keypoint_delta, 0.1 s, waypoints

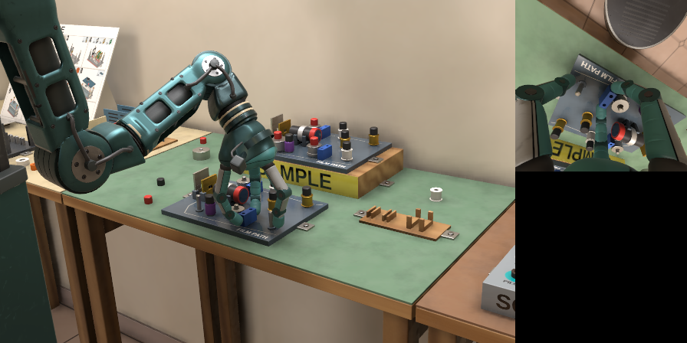R -35 447 1009, 1 100 0, -79 1 61, 54, tips 0 -52 152, 23 13 153, -23 14 153. Base. Camera 480, -2 35 94, 100 6 0

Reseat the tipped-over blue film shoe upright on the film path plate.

R500502500489501509512501491t500501500i494496498m506496498 B500500500
